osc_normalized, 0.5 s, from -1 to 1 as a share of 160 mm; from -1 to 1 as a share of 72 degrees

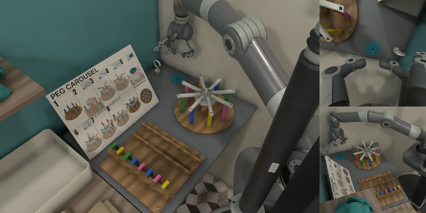R 627 474 154, 1 4 -100, 26 97 4, 32, tips 0 -29 158, 30 119 162, 0 26 160, -30 124 158. Base. Camera -388 292 847, 68 20 -71, 24 -97 -4

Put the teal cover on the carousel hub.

[0.107, 0.036, -0.372, 0.000, 0.000, 0.000, 0.58, 0.000, 0.000, 0.000, 0.000, 0.010, -0.011, 0.000, 0.000, 0.000, 0.000, 0.000, 0.000, 0.000, 0.000, 0.000]
